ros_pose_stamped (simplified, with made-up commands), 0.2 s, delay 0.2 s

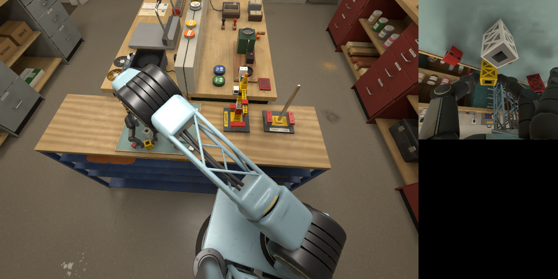R 342 656 877, -42 -32 -85, 61 -80 0, 34, tips 0 -30 176, 30 125 157, 0 27 178, -30 125 157. Base. Camera 3 222 1701, 47 13 -87, 28 -96 0
pose: {position: {x: 0.3417, y: 0.6559, z: 0.8771}, orientation: {x: 0.911, y: 0.307, z: -0.260, w: 0.087}}
gripper: {position: 0.0342}
thumb: {thumb_x: 0.0000, thumb_y: -0.0300, thumb_z: 0.1757}
index: {index_x: 0.0303, index_y: 0.1246, index_z: 0.1570}
middle: {middle_x: 0.0000, middle_y: 0.0274, middle_z: 0.1779}
ring: {ring_x: -0.0303, ring_y: 0.1246, ring_z: 0.1572}
base: {forward: 0.0000, left: 0.0000, turn_left: 0.000}

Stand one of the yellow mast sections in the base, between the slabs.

pose: {position: {x: 0.3423, y: 0.6549, z: 0.8810}, orientation: {x: 0.912, y: 0.307, z: -0.259, w: 0.086}}
gripper: {position: 0.0141}
thumb: {thumb_x: 0.0000, thumb_y: -0.0168, thumb_z: 0.1720}
index: {index_x: 0.0303, index_y: 0.1176, index_z: 0.1630}
middle: {middle_x: 0.0000, middle_y: 0.0069, middle_z: 0.1708}
ring: {ring_x: -0.0303, ring_y: 0.1175, ring_z: 0.1627}
